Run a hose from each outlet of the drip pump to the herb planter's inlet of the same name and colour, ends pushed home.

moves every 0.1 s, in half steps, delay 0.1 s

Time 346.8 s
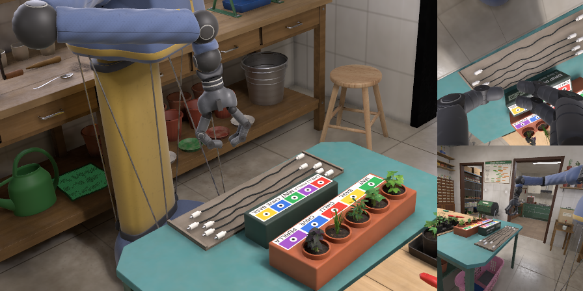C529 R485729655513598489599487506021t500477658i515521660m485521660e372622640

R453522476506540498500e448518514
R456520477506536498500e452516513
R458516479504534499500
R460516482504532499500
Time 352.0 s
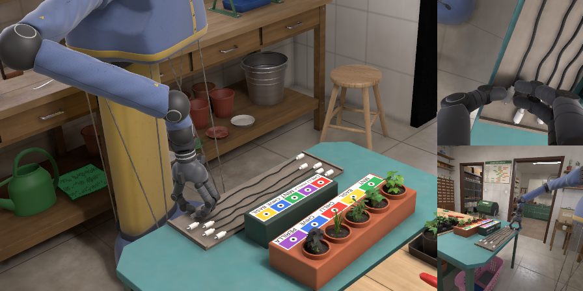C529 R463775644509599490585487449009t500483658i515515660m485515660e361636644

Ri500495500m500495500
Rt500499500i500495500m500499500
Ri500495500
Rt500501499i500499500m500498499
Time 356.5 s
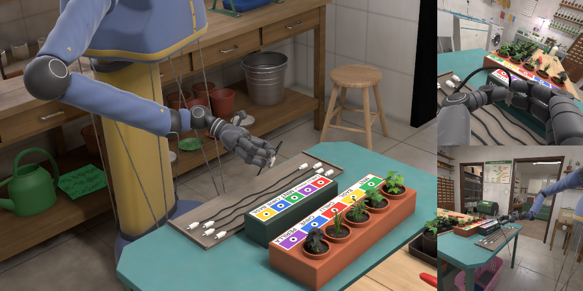C529 R525742662582529450455477414005t500484659i515510660m485514661e383667645

R565504517499526460500e613638543
R568506512499524462500e588642558
R561506498498520471500e554618557
R553508481500514481500e523584547
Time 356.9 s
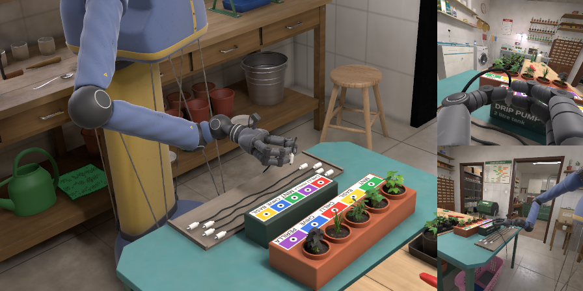C529 R541742663577506436436494423005t500484659i515510660m485514661e400694655

R542506470e502550531
R535508466e491528518
R532508465e491518512
R532506465
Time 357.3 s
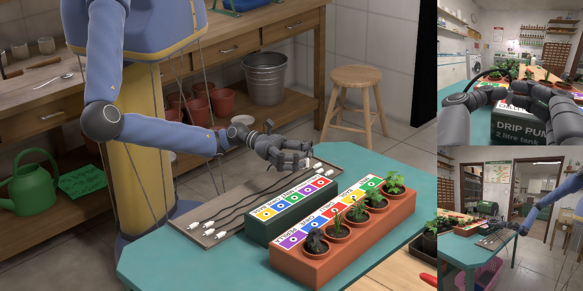C529 R550744656575503434434497425005t500484659i515510660m485514661e400701659

R530506466500500500500
R529504468
R517502483
R505498496
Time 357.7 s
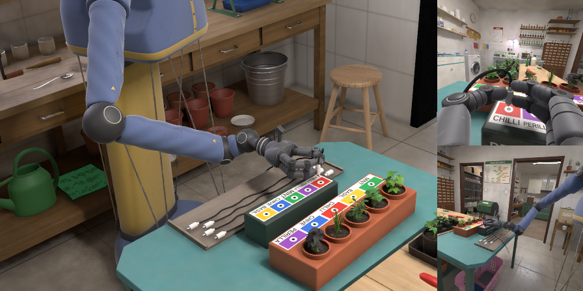C529 R555746649575502433434497425005t500484659i515510660m485514661e402701659

hold
hold
hold
hold
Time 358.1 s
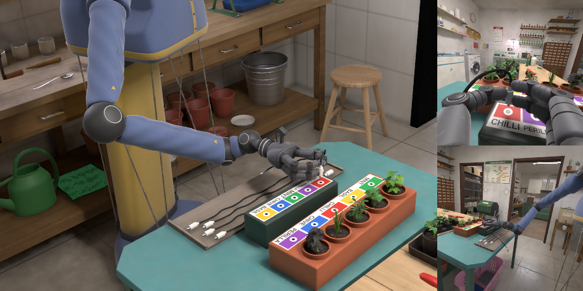C529 R555746649575503434434497425005t500484659i515510660m485514661e402701659

hold
hold
hold
hold
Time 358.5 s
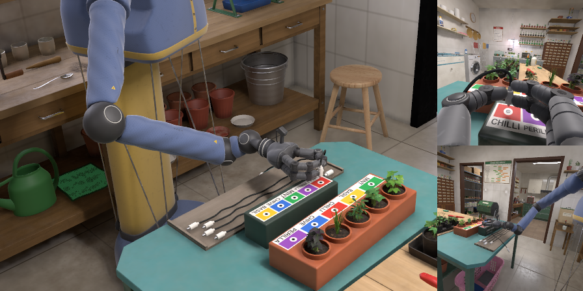C529 R555746649575503434434497425005t500484659i515510660m485514661e402701659

hold
hold
R502502499
R503508497
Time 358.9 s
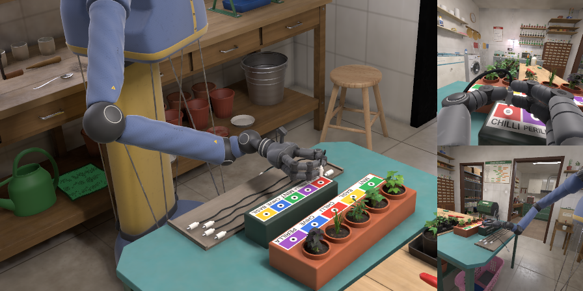C529 R555746649575503434434497425005t500484659i515510660m485514661e402701659

R502512499
R501510502
hold
hold
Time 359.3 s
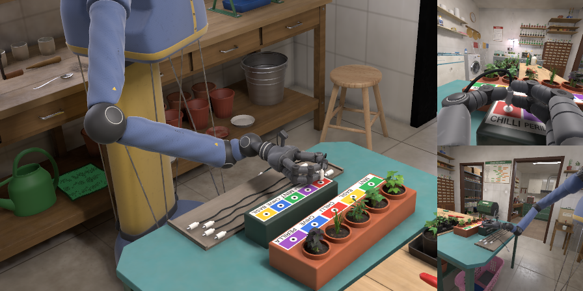C529 R556749648575503434434497425005t500484659i515510660m485514661e403702660

R499496503
hold
hold
hold
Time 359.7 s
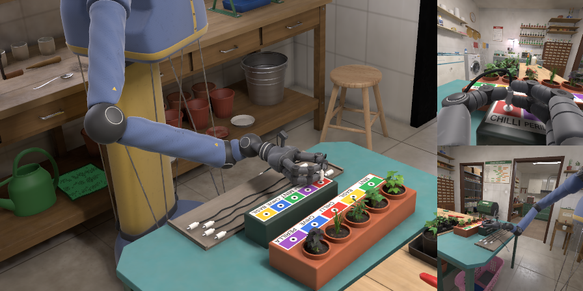C529 R556749648575503434434497425005t500484659i515510660m485514661e403702660

hold
R501498502
R501500502503500501500t500509495i500494497m500491496
R501506502t500511494i500492496m500489495
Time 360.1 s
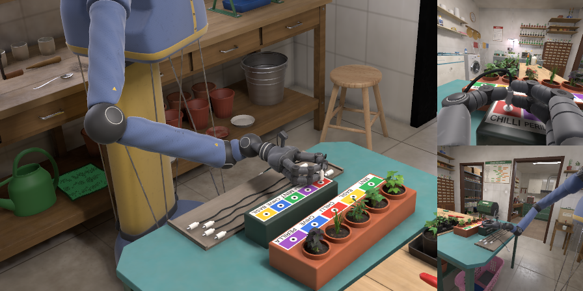C529 R556749648575503434434497425005t500484659i515510660m485514661e403702660

R499508503t500512493e504498499
R499506503i500492495
hold
hold
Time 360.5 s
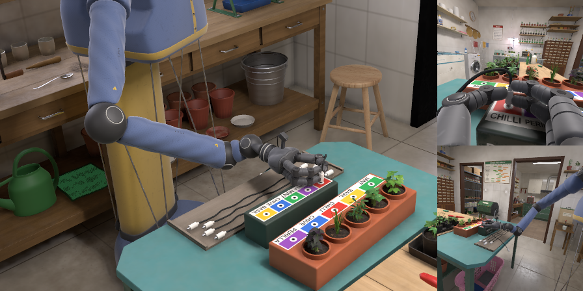C529 R556750648575504434434498425005t500484659i515510660m485513661e403702660

R499502503
hold
hold
hold
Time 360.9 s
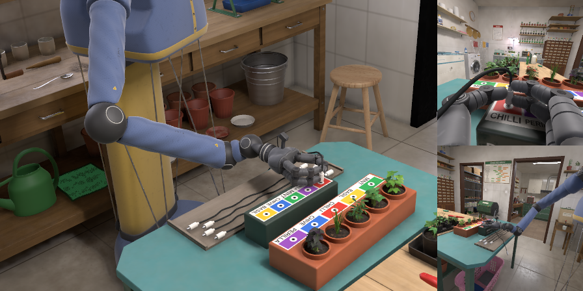C529 R556750648575504434434498425005t500484659i515510660m485513661e403702660

hold
hold
R499504503t500518489i500487492m500484491
R499506503t500523484i500483489m500480488
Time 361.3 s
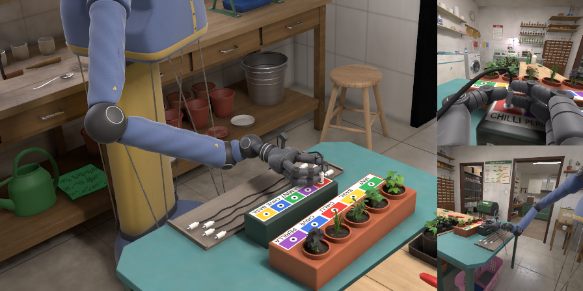C529 R556750648575504434434498425005t500484659i515510660m485513661e403702660

R499508503m500479488
R497512503
R498516505i500482488
R498518505
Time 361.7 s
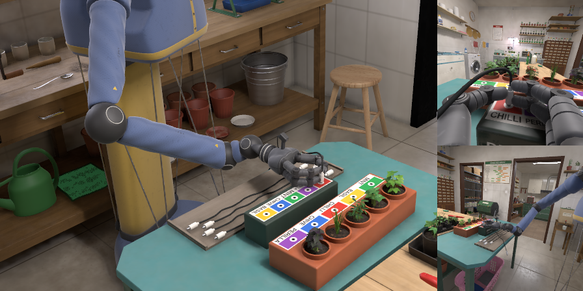C529 R556751648575504434434498425004t500485659i515510660m485513661e403703660

R498520505
R498518505
hold
hold
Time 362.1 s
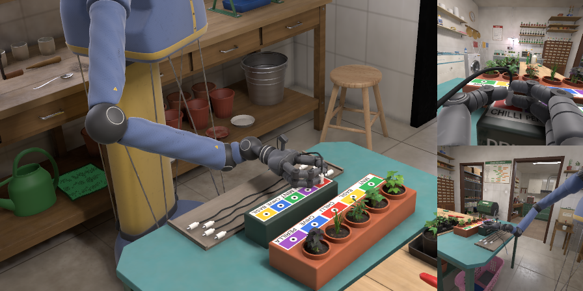C529 R556752648575503434434498425004t500485659i515510660m485513661e404703661

hold
hold
hold
R499508503t500522484i500483489m500480488
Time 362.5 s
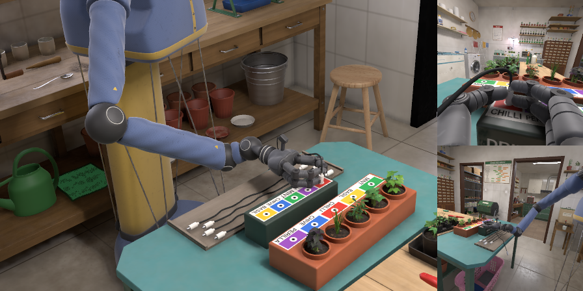C529 R556752648575503434434498425004t500485659i515510660m485513661e403703661

R499498503t500514491i500491494m500488493
R501496502t500499498i500505499m500501498
R499494503t500498499i500505500m500502499
R494492506t500492499i500512500m500508499
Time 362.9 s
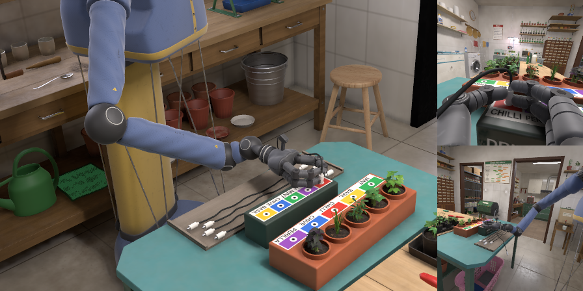C529 R556752648575504434434498425007t500484658i515512659m485514660e403703660

R486490515t500495501i500507501m500505500e495494498
R472488529t500494500i500506500m500506500e487496498
R462486537t500498500e479498501
R471490525
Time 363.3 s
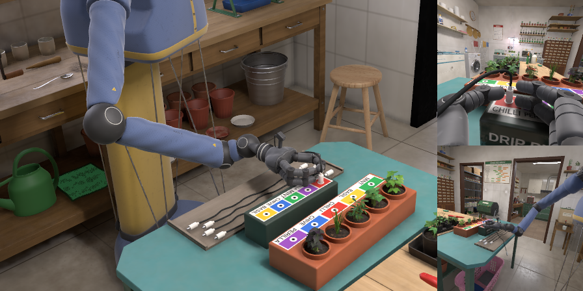C529 R552750652575504434434498425020t500478658i515520660m485520660e400702660

hold
R501498504
hold
Rm500499500
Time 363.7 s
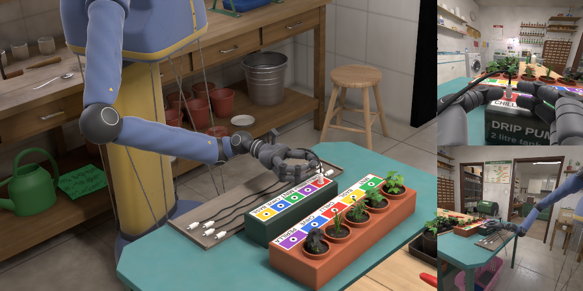C529 R550749654575504434434498425021t500477658i515521660m485522660e400703661

hold
R497496503
hold
hold
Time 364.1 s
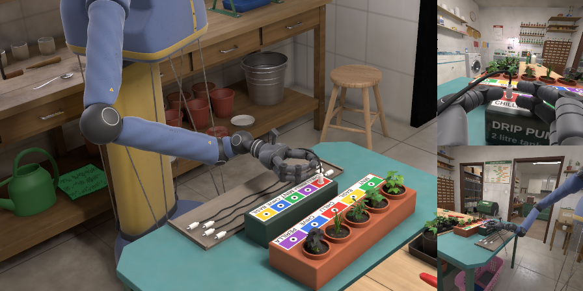C529 R549749654575504434434498425021t500477658i515521660m485521660e399703661

hold
hold
R460490514496488514500i500501500m500501500e431472486
R421482524491474529500t500499500m500502500e366438475
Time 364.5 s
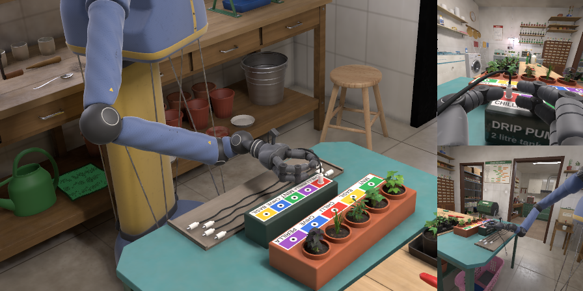C529 R549749655575505434434497425021t500477658i515521660m485521660e394701660

R406476527489468534500e345414474
R413476529489466534500i500501500m500501500e357400479
R423478529489462536500t500499500i500501500m500501500e368386481
R439478530489458540500e386370479
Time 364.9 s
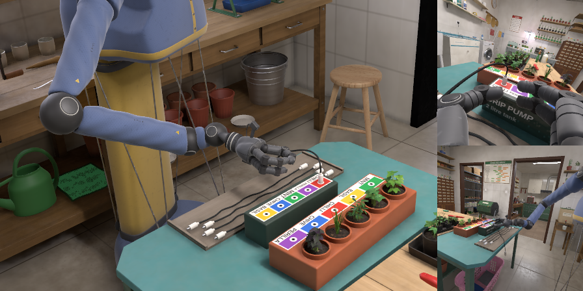C529 R528745661586522454460474412023t500476658i515522660m485522660e364682655

R452478527486456543500i500501500e415360475
R466480525484454544500
R476482523486452543500
R482482521486454545500
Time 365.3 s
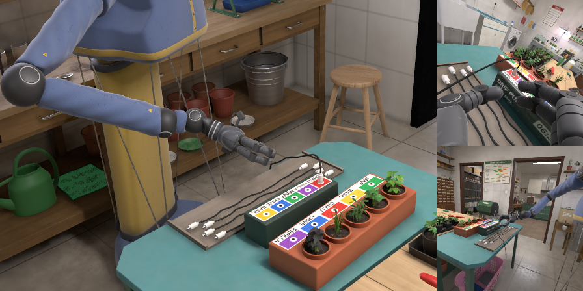C529 R521743666587542474493458410025t500476658i515523660m485523660e352657651

R484482521486456545500t500499500i500501500m500501500
R486482520486456543500
R486482522486456543500
R488482521486456545500
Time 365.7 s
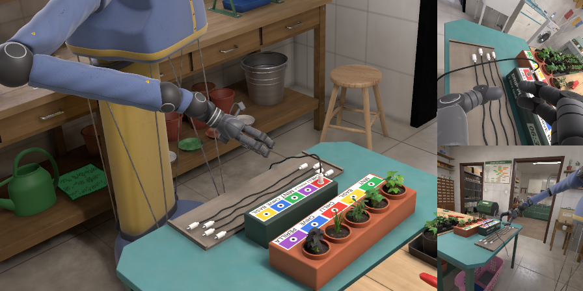C529 R518740671575565494535452419026t500475658i515524660m485524660e353648648

R490482520484456546500t500499500i500501500m500501500
R491482522484456546500
R489482523484456546500
R490482525483456546500e622512472
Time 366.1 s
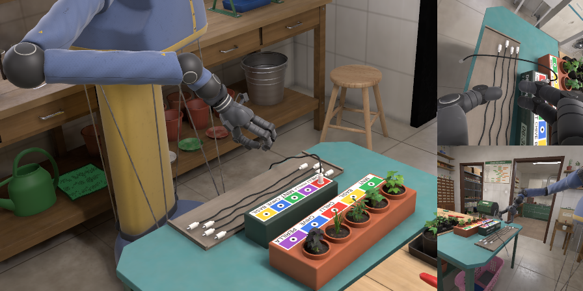C529 R515738675552585506571461442027t500474658i515524660m485524660e369651644

R492482524482458545500t500499501i500501500m500501500e631508475
R494486519487468534500e612510486
R495492517492480524500t500499500
R494492513491484518500
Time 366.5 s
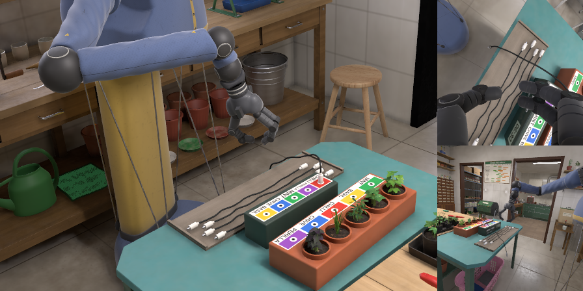C529 R513736679526596506592477467029t500473659i515525660m485525660e390652640

R496492512493484515500e551496495
R498494513493484515500e552478492
R497496516493484515500e552460490
R496498525490480514500e561446491
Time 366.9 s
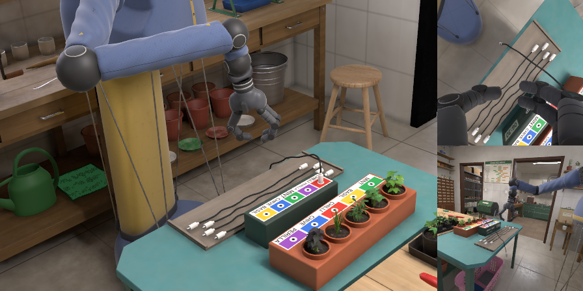C529 R512735682514599503597487481030t500473658i515525660m485525660e401648638

R495502534488476515500e565442492
R492502539486472514500e573438496
R491508548482468510500e574444499
R488520574479458505500e586444503
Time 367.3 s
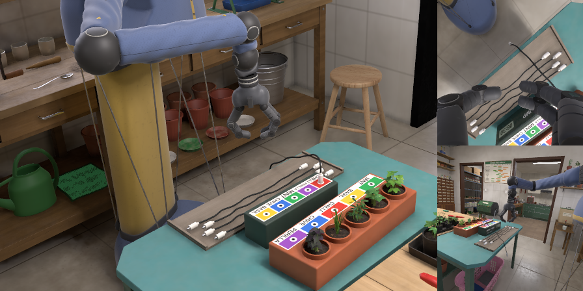C529 R510737689505600495600495503030t500473658i515525660m485525660e417635637

R487530596475450500500e605446509
R487534600475448496500e614450517
R486536598476450493500e622462527
R484544593476454493500e623504535
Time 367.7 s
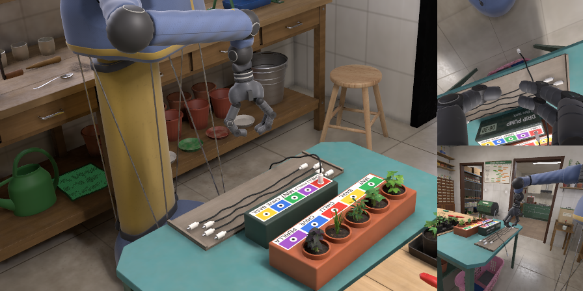C529 R508744706511597481593496536030t500473658i515525660m485525660e444624642

R488554585478456493500e619534543
R492572567483466495500e598552537
R494584544489476498500e561568529
R501584521495486498500e514570514
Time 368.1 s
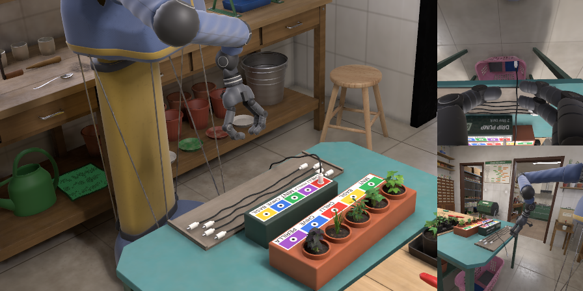C529 R506757722522593472579500561030t500473658i515525660m485525660e467634652

R502588506
R504586499
R505586496
R505586496e463560496
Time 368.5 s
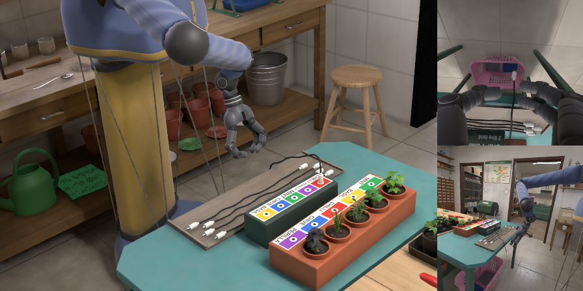C529 R507777723524593471576500565030t500473658i515525660m485525660e465650653

R506586494e464556500
R506586494e463554498
R502580495e466548499
R501544497e474526499
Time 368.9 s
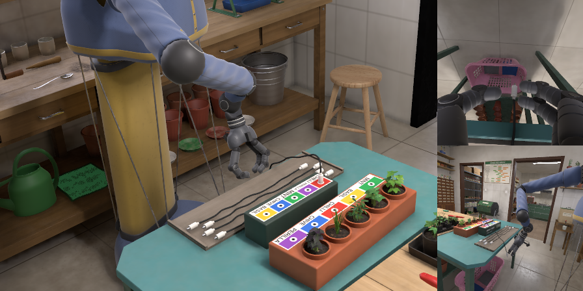C529 R509798721524593471576501565030t500473658i515525660m485525660e461661654

R502510499e476508493
Re483498493
hold
R503496501499500498500
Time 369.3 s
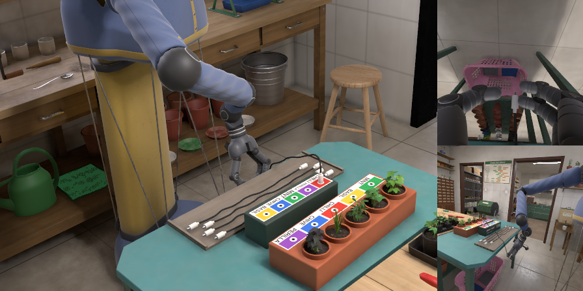C529 R509800721524593472576500565030t500473658i515525660m485525660e460662654

R511494494497498492500
R519490489498498488500
R524486485499498485500e436504474
R526486484500496483500e417510474
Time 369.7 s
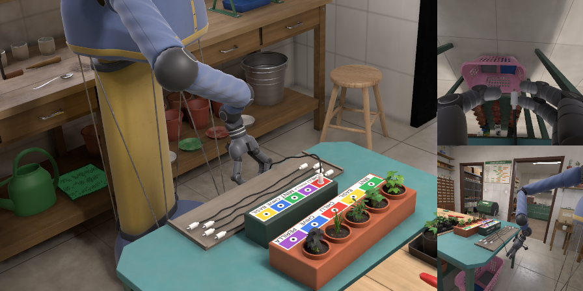C529 R512799719530591471575496566030t500473658i515525660m485525660e453663651

R524486483498496484500e427502475
R523486486499498485500
R514490493499498492500
R506494500501498496500
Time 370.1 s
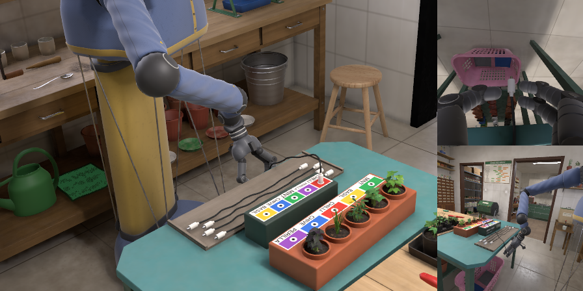C529 R517797715539587471573489567030t500473658i515525660m485525660e444663648

hold
hold
R498498501501500502500
R500500500503500503500
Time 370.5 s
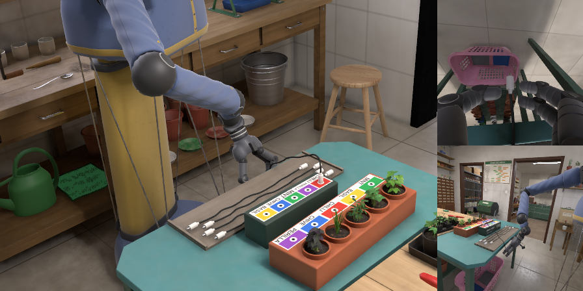C529 R517797715540587471573488567030t500473658i515525660m485525660e443662647

hold
hold
R501496502
Rt500505500i500495500m500495500
hold
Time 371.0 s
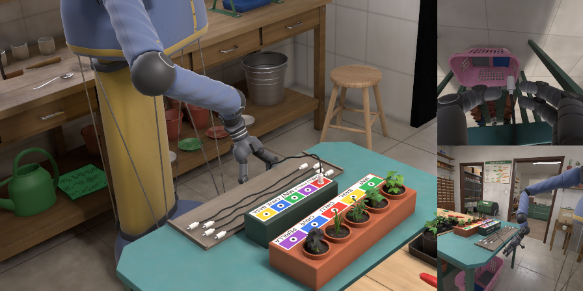C529 R518797714539588473573488567030t500473658i515525660m485525660e443662647

Rt500505500i500495500m500495500
Rt500503500i500495500m500495500
Rt500502500i500495500m500495500
Rt500502500i500495500m500495500
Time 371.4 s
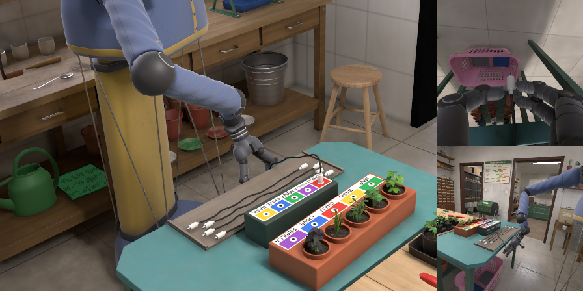C529 R518797714539588473573488567018t500479659i515519660m485519660e443662647

Rt500503500i500495500m500495500
Rt500504500i500495500m500495500
Rt500504500i500495500m500495500
Rt500504500i500495500m500495500
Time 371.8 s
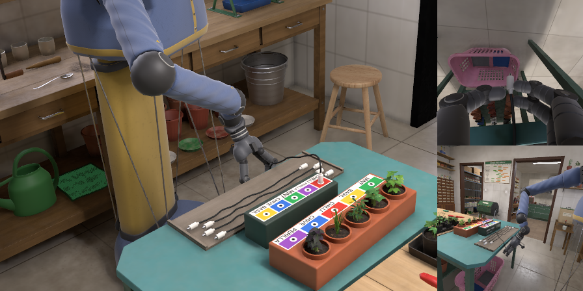C529 R518797714539588473573488567008t500483659i515513660m485513660e443662647

Rt500499500i500499500m500495500
Rm500494499
Rm500494499
Rm500494499
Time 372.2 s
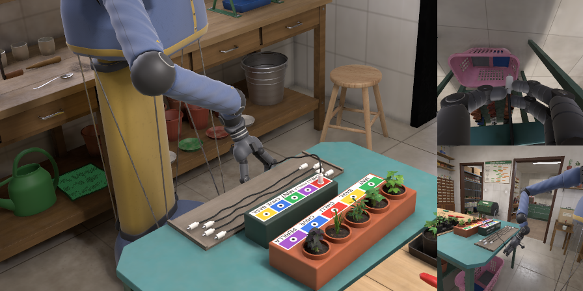C529 R518797714539588473573488567005t500482659i515512661m485507660e443662647

Rt500503499i500498499m500500499
Rt500505498i500496498m500499499
Rt500508497i500495497m500498498
Ri500494497
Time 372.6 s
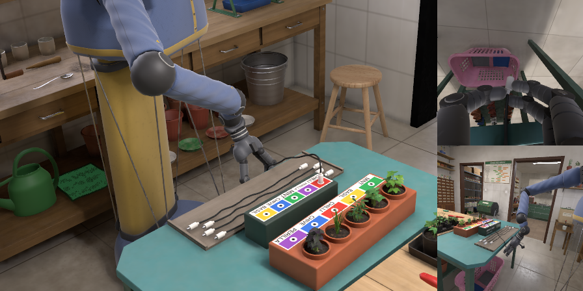C529 R518797714539588473573488567004t500482659i515512660m485506660e443662647

Rm500496498
Rt500507496
Ri500493497
Rm500496498
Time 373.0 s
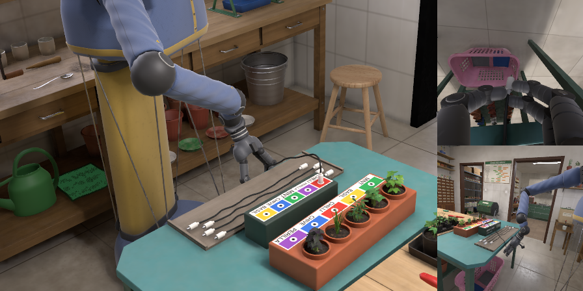C529 R518797714539588473573488567003t500483660i515512661m485505660e443662647

Rt500508496
hold
hold
R501498502
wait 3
Rt500507496i500494497m500498498
Rt500501497i500500498m500505499
Rt500495499i500507499m500514500
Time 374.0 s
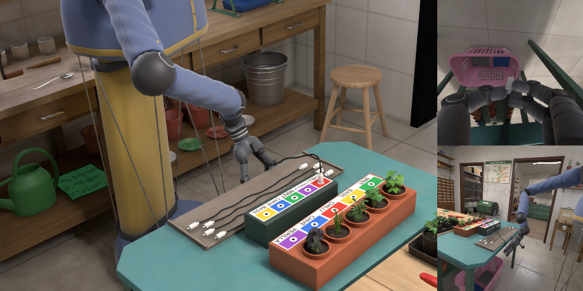C529 R518797714539588473573488567005t500483659i515513660m485508659e443662647

Rt500493500i500510499m500516500
Rt500493500m500513501
hold
Rt500499500
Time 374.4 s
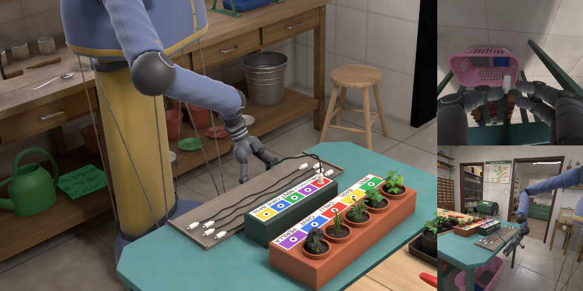C529 R518797714539588473573488567023t500476658i515522660m485522660e443662647

hold
hold
R501496502
R501494502t500506500i500495500m500495500
